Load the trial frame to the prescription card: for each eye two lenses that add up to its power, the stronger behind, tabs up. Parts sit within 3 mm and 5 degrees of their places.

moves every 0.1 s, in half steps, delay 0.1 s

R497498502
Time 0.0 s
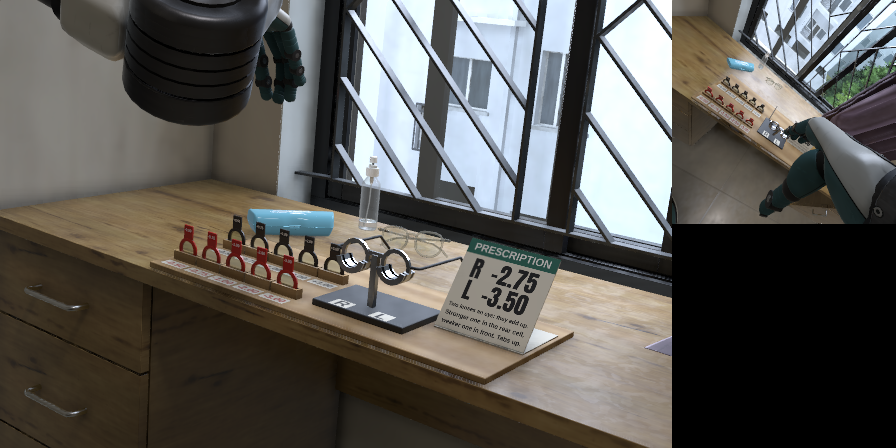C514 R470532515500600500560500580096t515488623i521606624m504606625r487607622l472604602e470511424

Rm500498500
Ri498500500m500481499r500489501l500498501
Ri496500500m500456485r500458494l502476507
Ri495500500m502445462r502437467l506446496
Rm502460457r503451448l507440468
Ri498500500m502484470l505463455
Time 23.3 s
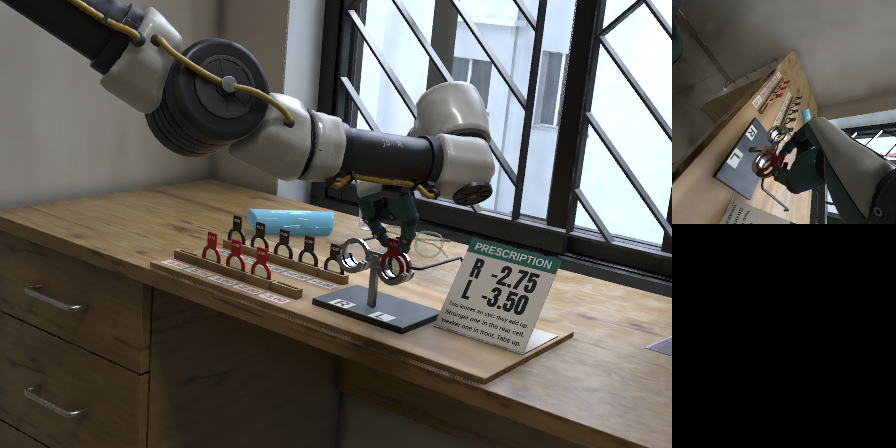C514 R520579546525589537421496562005t516532624i515560626m507545563r490543556l478542551e466528473

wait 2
Rt501504499i501495499
R497494500t500499500i500499500
R497490500t500498500i500502500
R497484500t500496500i499504500
R496470498t500492500i499510499m500500502r500499502l500499501
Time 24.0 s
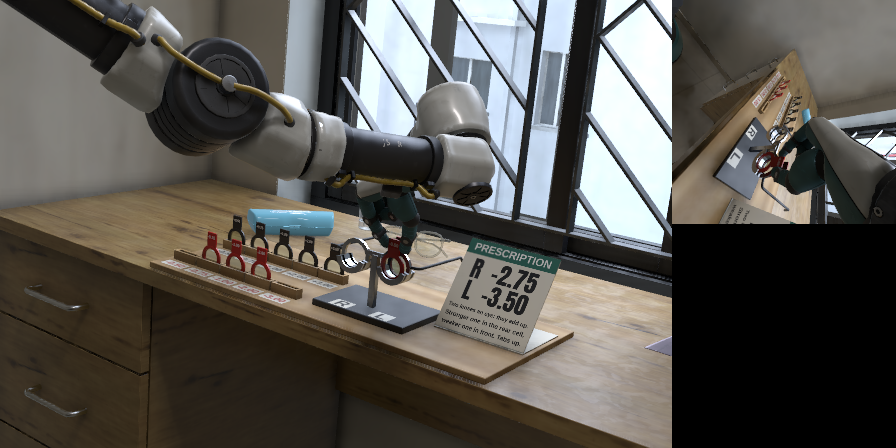C514 R521578546525589537421496562008t516530624i515562626m507545563r490543556l478542551e466528473

R491458501t500494500m500499505r500496503l501498505
R471456515i500505500m500499504r500499505l500499503
R445466533t499500500m499499507r500499503l501498503
R419480549m499500506r500501505l501498503
R403490557m500500502
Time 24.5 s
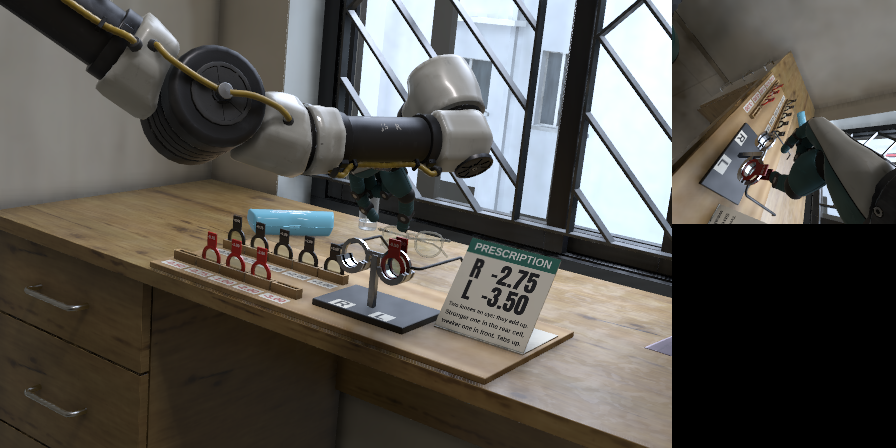C514 R514571550525589537422496562018t515523624i515571626m506543570r490541561l478539555e463533471

R397496562498500501500m500500502r500501503l500500502
R395498563m500500502r500500502l500500502
R395500563
R397508562l500500501
R408530557498500501500r500499501
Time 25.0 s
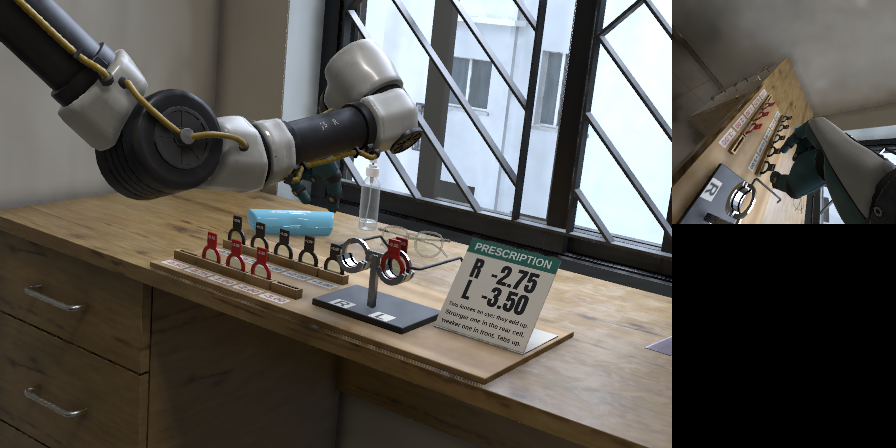C514 R490571565525590536422497562018t515524624i515571626m506543574r490541565l479538559e451543477

R419554549
R447568532
R468568517
R488548504
R493528500
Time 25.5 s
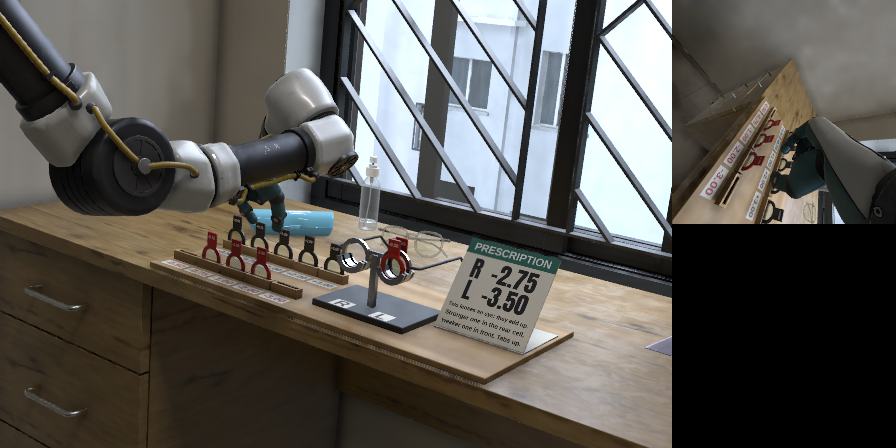C514 R476585574525590535422497562018t515524624i515571626m506543574r490540566l478538559e442549481

hold
R497500500
hold
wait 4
R500506500t500505500i500493500
R501516502
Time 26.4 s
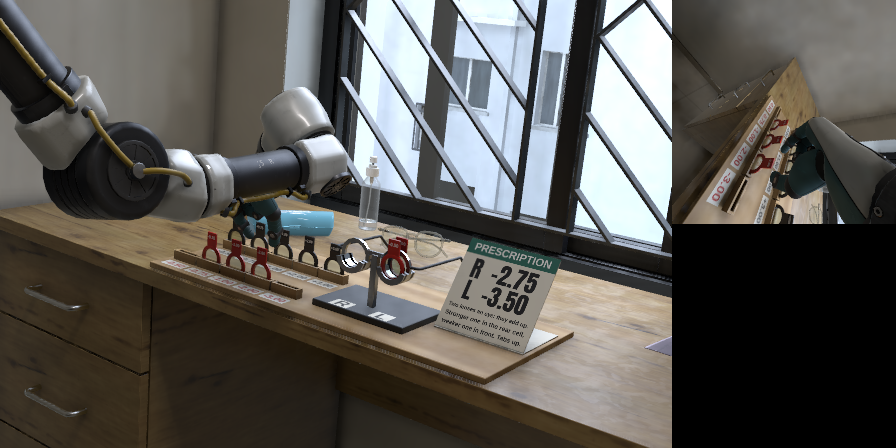C514 R476587574524590536422497562018t515524624i515570626m506543574r490540566l478538559e442549481

R499522503t500505500i500493500
R498520501t500505500i501493500
R497514500t500504500i501493500
R497508500t500504500i501493500
R497502500t501503499i501495498
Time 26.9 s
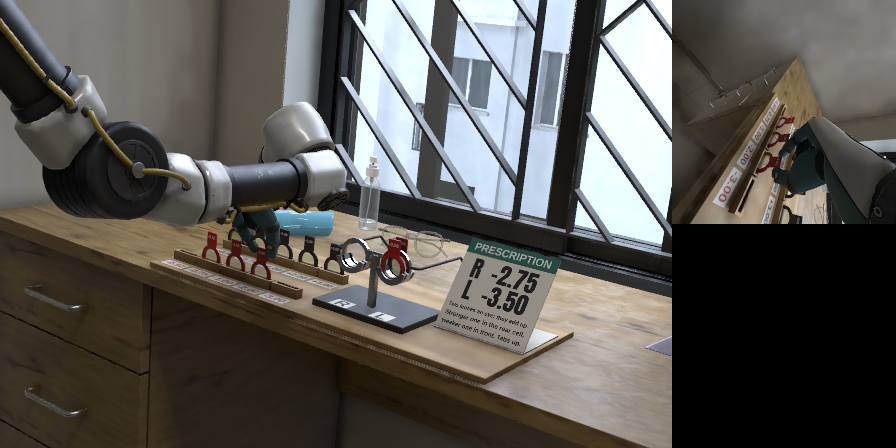C514 R476592574524590536422497562006t515530625i516561627m506543574r490540566l478538559e441549481

R497500500t501508497i501491496m500500498r500500498l501501498
Rt501510497i501491496m500500497r500500497
Rt501511497m500500497l501501497
Rt501510498m500500497r500500497
Rm500500497r500500497l500500498
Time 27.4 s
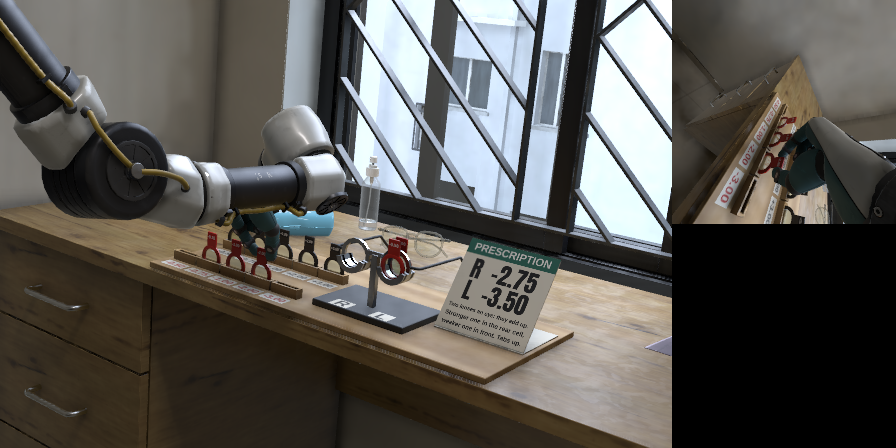C514 R476593574524590536422497562005t515531624i516559625m506544571r490540563l479540556e441549481

Rm500500497r500500497l500500498
hold
Rm500500497r500500497l500501498
R497496500
R497490500m500500497r500501497l500501498
R497476500
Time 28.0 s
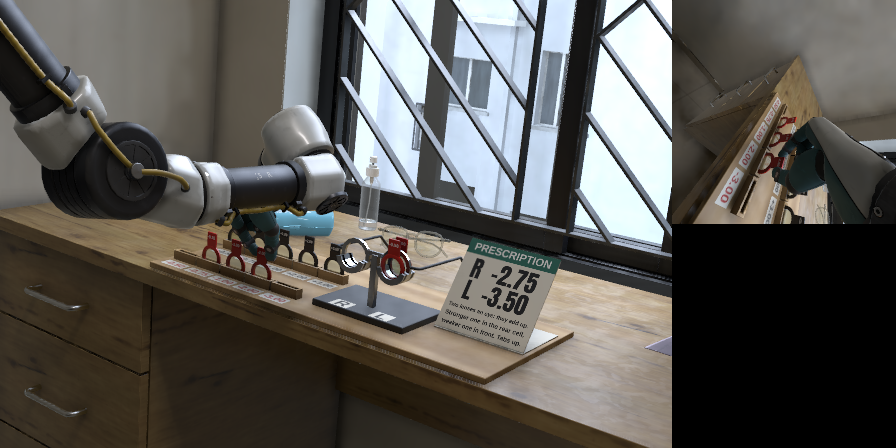C514 R476593574524590536422497562005t515531625i516559625m507544566r491540558l479541553e441549481

R498456501m500501497r499501499l500501498
R502432499
R505406497r499501499
R516392491
R533388484501500502500
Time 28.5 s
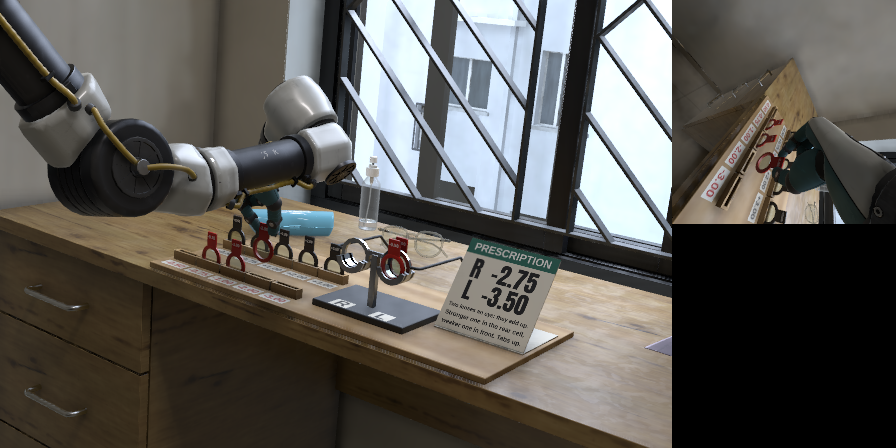C514 R477579573525590536422497562006t515531625i516559625m507545563r490542556l478542551e445547481

R558410472
R583436462
R598466456502500499500
R603484455
R594496457
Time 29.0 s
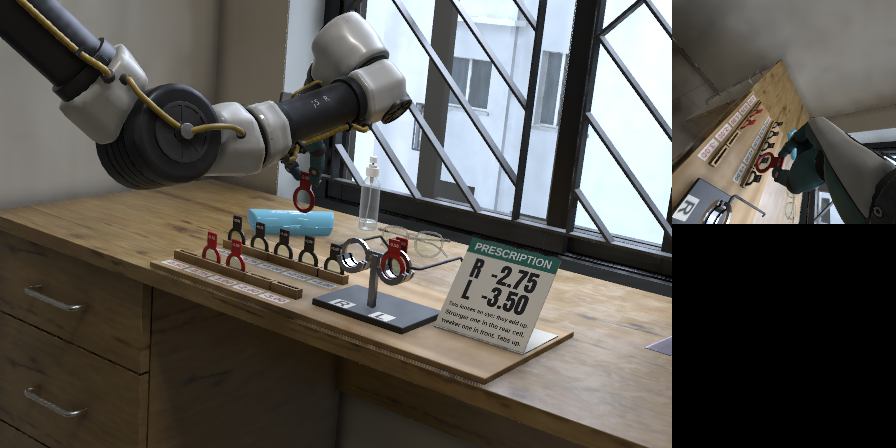C514 R495563566524590537422496562006t515531625i516559625m507545563r490542556l478542551e458536478

R580504464
R553508475
R525508487
R507506495
hold
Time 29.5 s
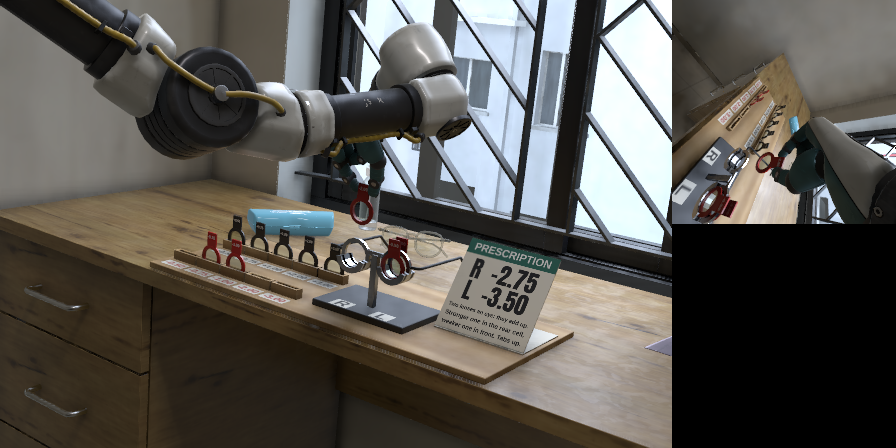C514 R510564559524590537422496562006t515531625i516559625m507545563r490542556l478542551e463530478

hold
hold
Rt502510497i501492498r500501500
hold
hold
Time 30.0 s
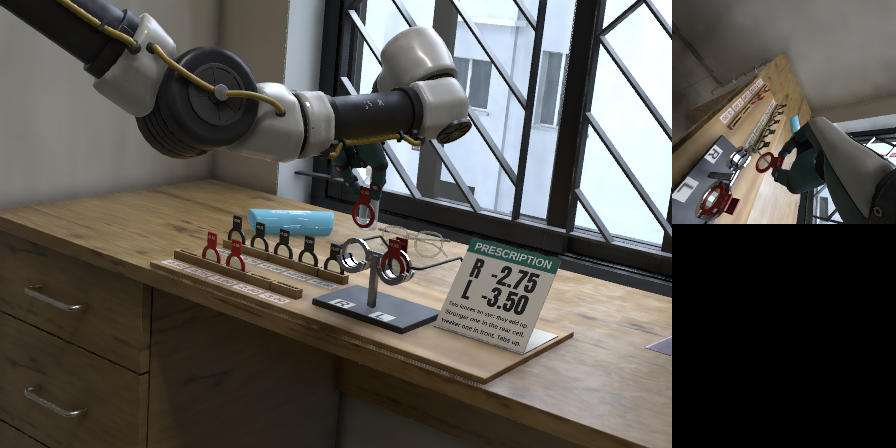C514 R510565559524590537422496562005t515532624i515560626m507545563r490542556l478542551e463530478

hold
R496502501i502489497
R496510501499500498500
R496524501496500498500
R496534501
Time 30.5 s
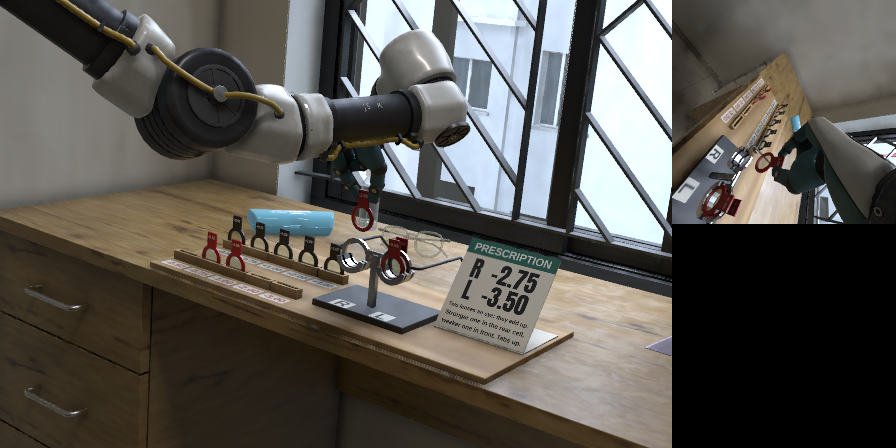C514 R510568559525590536422497562005t516532624i516560626m507545563r490543556l478542551e463531478

R496538501
R496538501
R497528500
R497522500
R497514500
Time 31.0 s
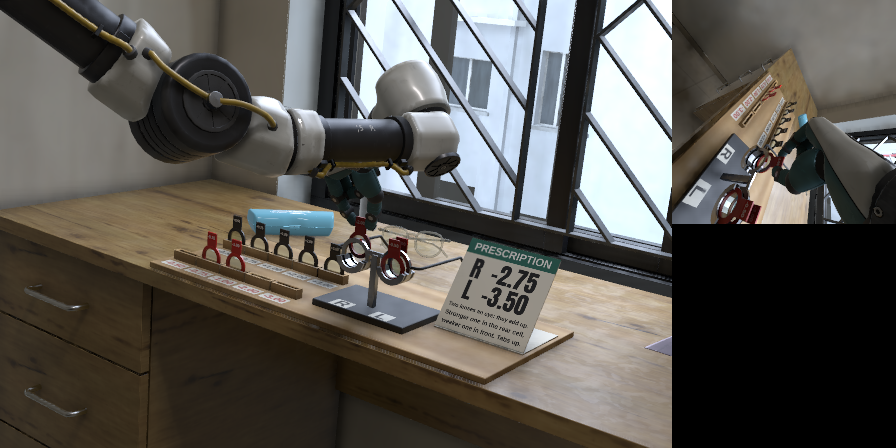C514 R510576559525590535422498562005t516532624i516560626m507545563r490543556l478542551e461532479

R497510500
R497506500
R497502500
hold
hold
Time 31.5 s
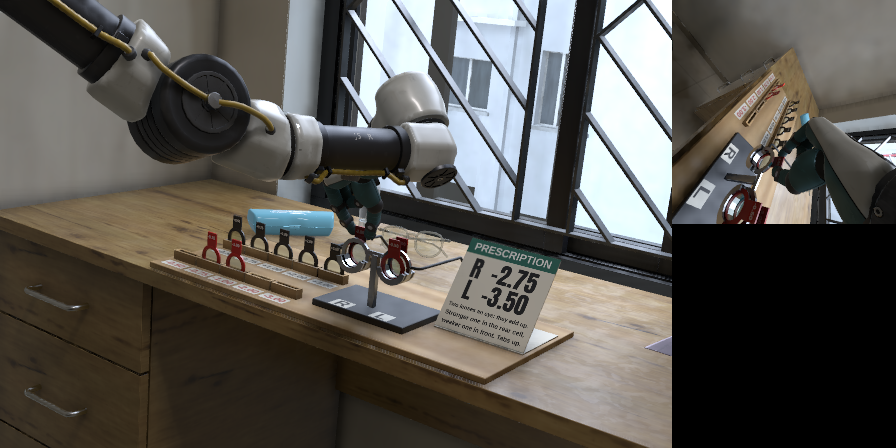C514 R510579559525590535422498562005t516532624i516560626m507545563r490543556l478542551e461532479

hold
Rt500504499i500495499
R497494500t499500500i500499500
R497490500t500498500i500502500
R497482500t500496500i500504500
R496470498t501491500i500511499m500500502r500499502l500499501
R493460500t500492500i499509499m500497504r500499504l501497503
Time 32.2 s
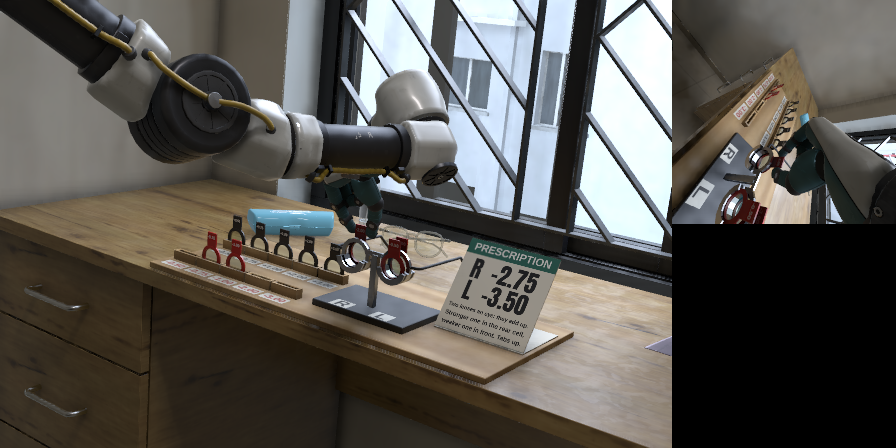C514 R510577560525590535422498562011t515528624i516563626m507545563r490543556l478542551e461532479

R472460512t500497500m500499507l501498505
R448466527i500501500m500500506r500499506
R420480543m500500506l500500502
R404488552i500499500m500500502r500499505l500500502
R395496556m500500502r500500502
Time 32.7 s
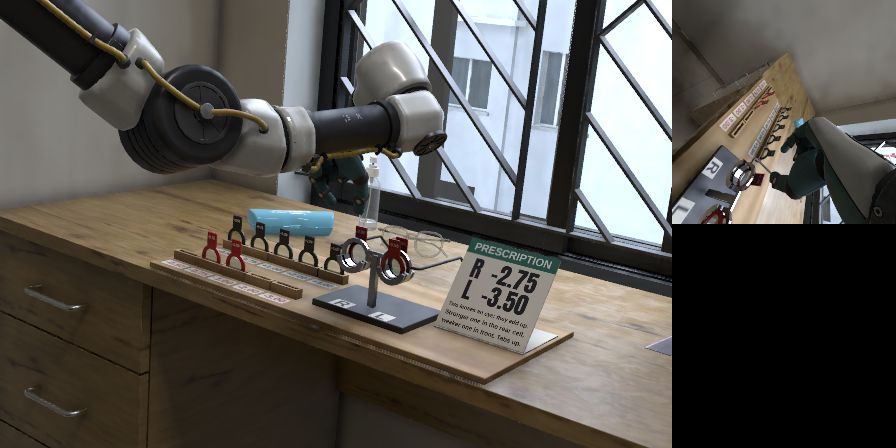C514 R499570565525590535422498562018t515523624i515571626m507543572r490541564l478539556e456538480

R395496556501500502500m500500502r500500502l500500502
R396496558
R396498558m500501502l501500502
R396502558
R397512555
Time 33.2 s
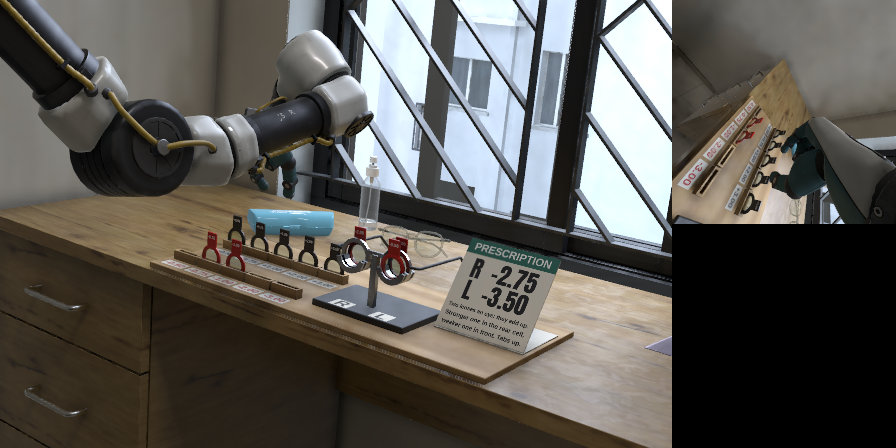C514 R475570579525590536422497562018t515523624i515570626m507543574r490540566l479539559e442546488

R409534548
R425556540
R451568524
R470564513
R488546504
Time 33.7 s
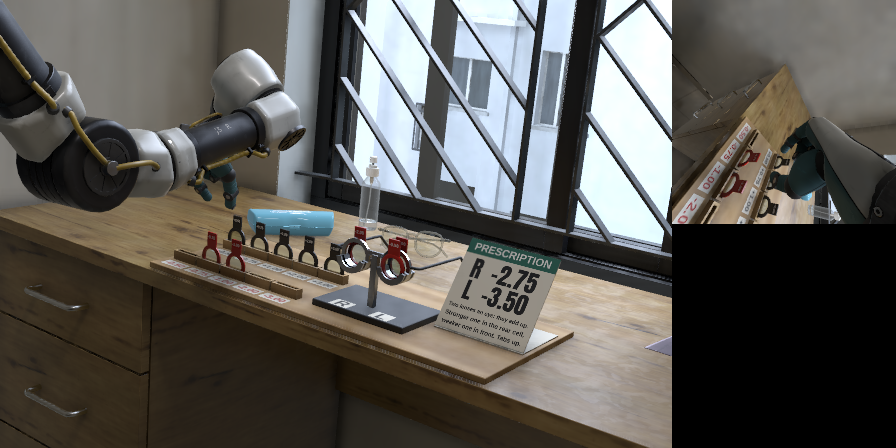C514 R458580589525590535422497562019t515523624i515570626m507544574r490540566l479539559e431550492

R496526501
hold
hold
R497496500500500500500
hold
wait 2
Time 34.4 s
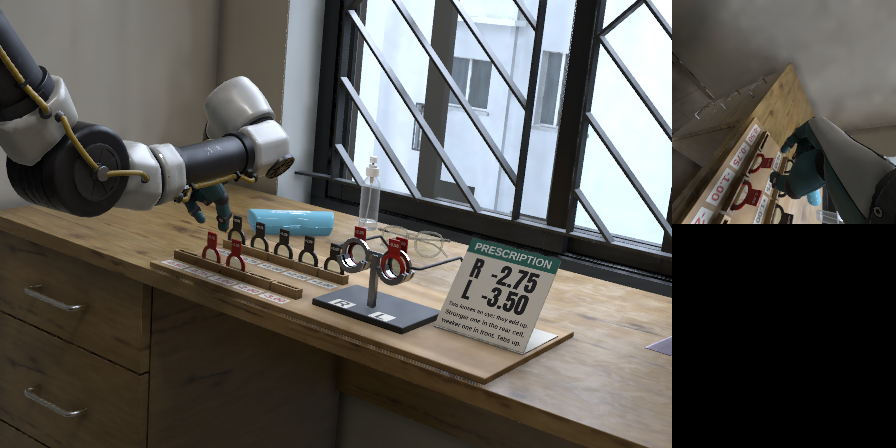C514 R456587589524590536422497562019t515523624i515570626m507544574r490540566l479539559e430551492

hold
R498508501t500505500i500494500
R498520501
R497524499i500494500
R497520500t499504500i500494500
R497514500t499504500i500494500
R497508500t500504500i501494500
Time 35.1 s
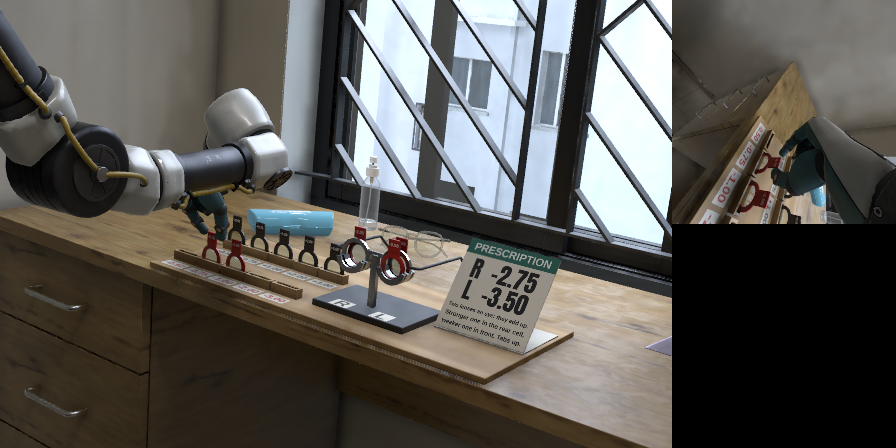C514 R457592589524590535422497562008t515529624i515562626m507544575r490540566l479539559e429551492

R497502500t501500500i500498500
R497500500t501504499i501494498m500500499r500500499
Rt501509497i502491496m500500497r500500497l500500497
Ri501492497
Rt500510498i501492498m500500497r500500497l501500497
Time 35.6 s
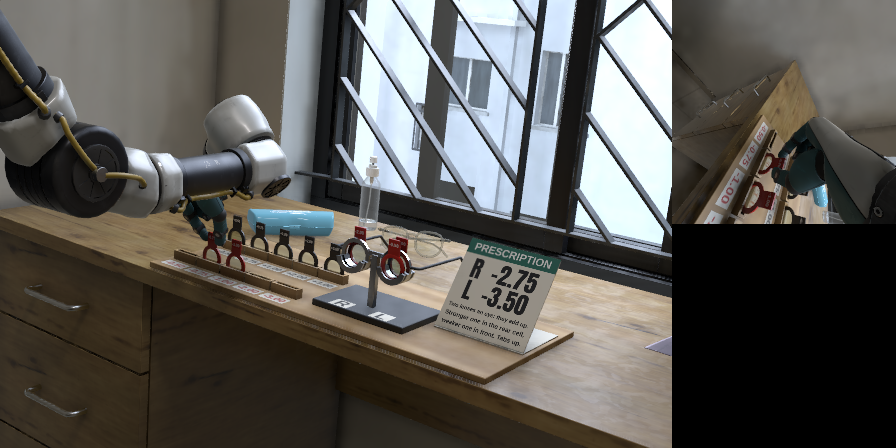C514 R457593589524590536422497562006t515530624i516559625m507544573r490540564l479539558e429551492

Rm500500497r500500497l501501498
Rt501509498m500500497r500500497l501501498
hold
Ri501490497m500500497r500500497l500500498
R497496500
